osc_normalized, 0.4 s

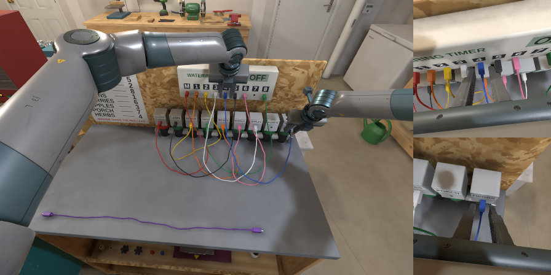R 775 -322 120, 50 0 -86, -1 -100 -1, 30. L 803 -27 270, 50 -1 -87, -1 -100 0, 30. Base. Head 4 44. Camera 139 4 672, 71 5 -70, 7 -100 0

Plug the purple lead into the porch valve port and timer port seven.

[-0.299, 0.005, 0.114, 0.001, 0.005, -0.141, 0.52, -0.487, 0.131, 0.054, 0.000, -0.001, 0.210, 0.54, 0.000, 0.000, 0.000, 0.000, 0.000]
